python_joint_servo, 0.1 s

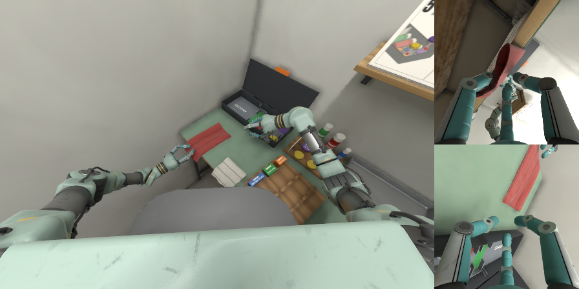R joints 28 32 -21 85 96 -82 -4, 574 -192 903, 35 64 -68, 62 39 68, 32, tips 0 -24 147, 21 12 147, -20 12 147. L joints 43 31 -110 55 -104 -68 90, 524 116 806, 59 -81 0, 72 53 44, 24, tips 0 21 146, 17 -10 146, -17 -9 146. Torso joints 469. Base. Head -3 56. Camera 97 -4 1492, 55 -3 -83, -5 -100 0
right.servo_j([0.497, 0.551, -0.365, 1.487, 1.667, -1.434, -0.074])
right.gripper.move(0.032)
right.move_thumb(0.000, -0.024, 0.147)
right.move_index(0.021, 0.012, 0.147)
right.move_middle(-0.020, 0.012, 0.147)
left.servo_j([0.753, 0.540, -1.925, 0.954, -1.813, -1.193, 1.570])
left.gripper.move(0.024)
left.move_thumb(0.000, 0.021, 0.146)
left.move_index(0.017, -0.010, 0.146)
left.move_middle(-0.017, -0.009, 0.146)
torso.move(0.469)
base.move(0.000, 0.000, 0.000)
head.move(-0.052, 0.979)

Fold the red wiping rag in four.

right.move_index(0.020, 0.011, 0.147)
left.servo_j([0.756, 0.548, -1.925, 0.969, -1.812, -1.190, 1.564])
left.gripper.move(0.013)
left.move_thumb(0.000, 0.018, 0.146)
left.move_index(0.015, -0.009, 0.146)
left.move_middle(-0.015, -0.008, 0.146)
